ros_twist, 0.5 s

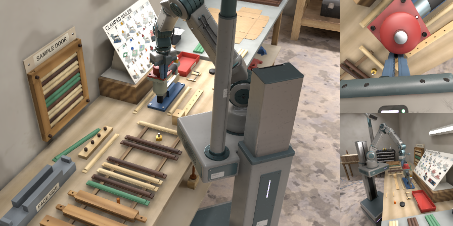R 441 189 191, 0 0 -100, 25 -97 0, 7. Base. Camera -1114 654 1179, 77 -24 -59, -31 -95 -1

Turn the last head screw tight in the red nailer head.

twist: {linear: {x: 0.001, y: 0.007, z: 0.000}, angular: {x: 0.00, y: 0.00, z: -1.61}}
gripper: {position: 0.022}
cmd_vel: {linear: {x: 0.000, y: 0.000}, angular: {z: 0.000}}
